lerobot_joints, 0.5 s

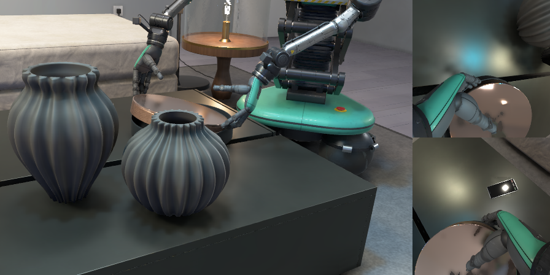R joints 3 45 11 89 44 -48 113, 495 -501 395, 60 44 -67, -14 -77 -62, 96, tips 15 -12 123, 21 106 124, 4 106 125, -12 107 122, -28 104 102. L joints 71 -11 -85 39 49 -26 137, 580 -235 382, 10 -93 -35, -38 -36 85, 96, tips 15 12 123, 21 -106 124, 4 -106 125, -13 -107 121, -28 -104 102. Torso joints 25. Camera 1879 27 810, -90 -21 -37, -25 97 5
{"right_j1.pos": 2.9, "right_j2.pos": 45.2, "right_j3.pos": 10.5, "right_j4.pos": 89.2, "right_j5.pos": 43.9, "right_j6.pos": -47.9, "right_j7.pos": 113.4, "right_grip.pos": 100, "right_thumb_x.pos": 15.0, "right_thumb_y.pos": -12.0, "right_thumb_z.pos": 123.1, "right_index_x.pos": 21.1, "right_index_y.pos": 105.6, "right_index_z.pos": 124.2, "right_middle_x.pos": 4.0, "right_middle_y.pos": 106.2, "right_middle_z.pos": 125.3, "right_ring_x.pos": -12.1, "right_ring_y.pos": 107.0, "right_ring_z.pos": 121.8, "right_little_x.pos": -28.1, "right_little_y.pos": 104.4, "right_little_z.pos": 102.2, "left_j1.pos": 70.8, "left_j2.pos": -10.5, "left_j3.pos": -85.0, "left_j4.pos": 39.0, "left_j5.pos": 49.4, "left_j6.pos": -26.1, "left_j7.pos": 137.0, "left_grip.pos": 100, "left_thumb_x.pos": 15.1, "left_thumb_y.pos": 12.0, "left_thumb_z.pos": 123.1, "left_index_x.pos": 21.1, "left_index_y.pos": -105.7, "left_index_z.pos": 124.2, "left_middle_x.pos": 4.0, "left_middle_y.pos": -106.2, "left_middle_z.pos": 125.3, "left_ring_x.pos": -12.6, "left_ring_y.pos": -107.1, "left_ring_z.pos": 121.2, "left_little_x.pos": -28.2, "left_little_y.pos": -104.4, "left_little_z.pos": 102.2, "t1.pos": 24.5}

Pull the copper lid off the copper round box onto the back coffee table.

{"right_j1.pos": 4.6, "right_j2.pos": 43.7, "right_j3.pos": 8.8, "right_j4.pos": 90.4, "right_j5.pos": 41.2, "right_j6.pos": -49.2, "right_j7.pos": 115.7, "right_grip.pos": 100, "right_thumb_x.pos": 14.9, "right_thumb_y.pos": -12.0, "right_thumb_z.pos": 123.1, "right_index_x.pos": 21.1, "right_index_y.pos": 105.6, "right_index_z.pos": 124.3, "right_middle_x.pos": 3.9, "right_middle_y.pos": 106.3, "right_middle_z.pos": 125.3, "right_ring_x.pos": -12.2, "right_ring_y.pos": 106.9, "right_ring_z.pos": 121.9, "right_little_x.pos": -28.2, "right_little_y.pos": 104.3, "right_little_z.pos": 102.2, "left_j1.pos": 70.6, "left_j2.pos": -14.8, "left_j3.pos": -84.4, "left_j4.pos": 33.9, "left_j5.pos": 50.6, "left_j6.pos": -25.8, "left_j7.pos": 135.2, "left_grip.pos": 100, "left_thumb_x.pos": 15.0, "left_thumb_y.pos": 12.0, "left_thumb_z.pos": 123.1, "left_index_x.pos": 21.1, "left_index_y.pos": -105.6, "left_index_z.pos": 124.2, "left_middle_x.pos": 3.9, "left_middle_y.pos": -106.2, "left_middle_z.pos": 125.3, "left_ring_x.pos": -12.7, "left_ring_y.pos": -107.6, "left_ring_z.pos": 121.2, "left_little_x.pos": -28.2, "left_little_y.pos": -104.4, "left_little_z.pos": 102.2, "t1.pos": 24.5}
